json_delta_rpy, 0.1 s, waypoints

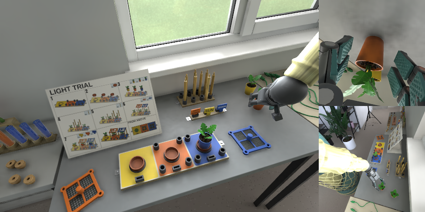R 627 -433 51, 33 -58 -74, 86 51 -1, 69. Base. Camera 491 210 517, 61 -44 -66, -64 -77 -8

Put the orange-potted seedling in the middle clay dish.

{"arm": {"position": {"x": 1.7, "y": -5.2, "z": -6.5}, "rotation": {"roll": 0.4, "pitch": -0.2, "yaw": 0.2}}, "base": {"forward": -0.1, "left": 0.0, "turn_left": 0.0}}
